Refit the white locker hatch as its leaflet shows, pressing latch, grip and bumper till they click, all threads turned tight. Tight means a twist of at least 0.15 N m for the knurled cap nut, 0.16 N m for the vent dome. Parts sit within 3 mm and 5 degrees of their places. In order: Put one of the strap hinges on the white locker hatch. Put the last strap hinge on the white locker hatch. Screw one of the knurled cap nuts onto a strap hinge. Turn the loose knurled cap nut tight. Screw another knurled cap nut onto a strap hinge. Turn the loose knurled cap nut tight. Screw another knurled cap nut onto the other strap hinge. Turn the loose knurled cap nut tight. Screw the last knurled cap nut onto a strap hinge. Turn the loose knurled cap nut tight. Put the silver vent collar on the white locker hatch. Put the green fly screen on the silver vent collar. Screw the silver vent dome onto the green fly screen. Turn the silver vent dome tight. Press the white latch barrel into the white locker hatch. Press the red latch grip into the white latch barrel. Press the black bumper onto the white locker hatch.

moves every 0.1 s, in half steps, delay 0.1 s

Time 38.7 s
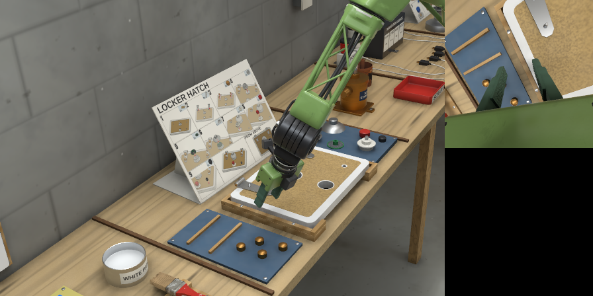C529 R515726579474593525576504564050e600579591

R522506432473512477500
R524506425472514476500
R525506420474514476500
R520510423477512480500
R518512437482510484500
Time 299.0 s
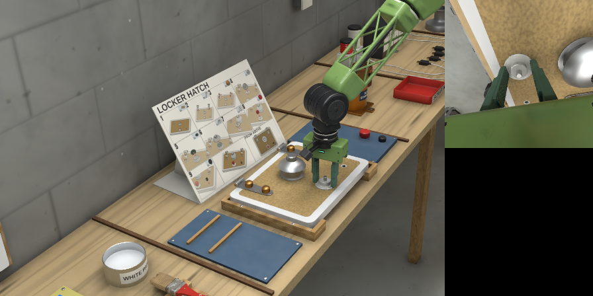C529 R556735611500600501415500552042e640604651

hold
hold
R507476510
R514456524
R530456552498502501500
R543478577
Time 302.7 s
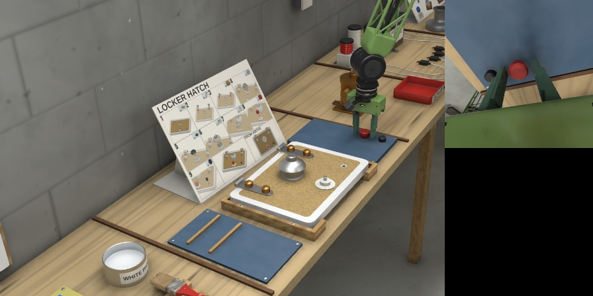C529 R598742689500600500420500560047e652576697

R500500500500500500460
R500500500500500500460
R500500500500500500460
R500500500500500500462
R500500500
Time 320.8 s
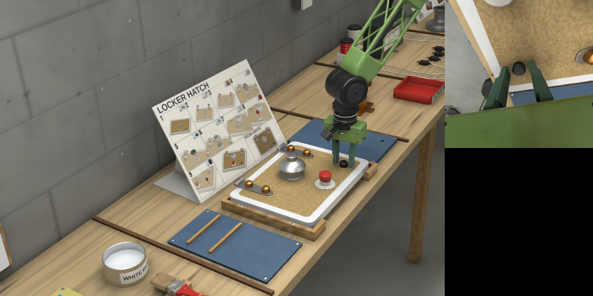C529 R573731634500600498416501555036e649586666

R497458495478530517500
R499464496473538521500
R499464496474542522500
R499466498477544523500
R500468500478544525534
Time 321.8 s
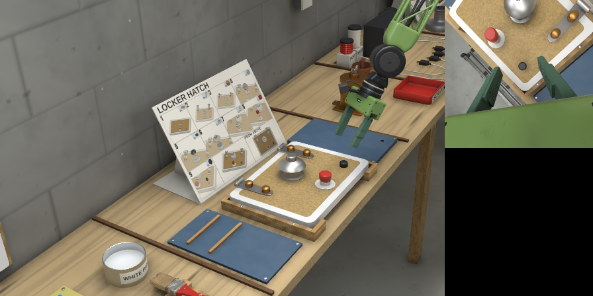C529 R573712635447583482463497593070e670567673

R507466510494530531500
R511466512491538530500
R512466514492542527500
R513464515492538524500
R515468514496530519500
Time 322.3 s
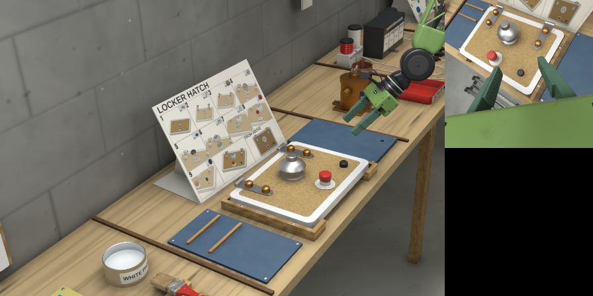C529 R576703638425566498496499600070e678563667

R508482509498518511500
hold
R498502501
hold
hold
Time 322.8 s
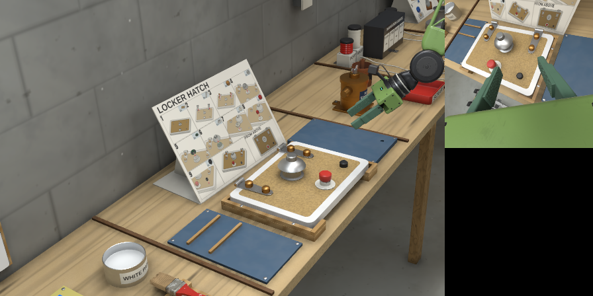C529 R577700639421562503504500600070e680562666

hold
hold
hold
hold
hold
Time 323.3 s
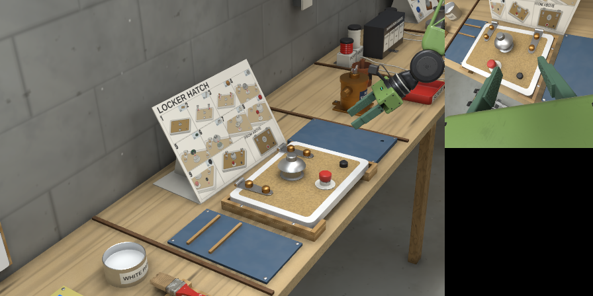C529 R577700639421562503504500600070e679562666

hold
hold
hold
hold
hold
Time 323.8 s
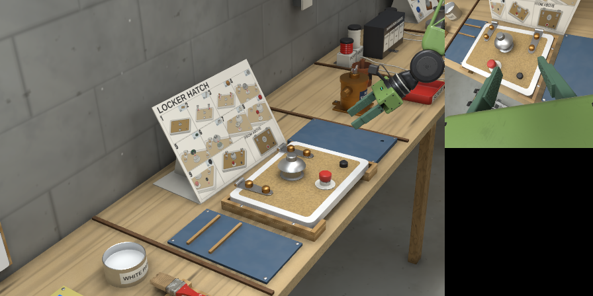C529 R577700639421562503504500600070e679562666

done
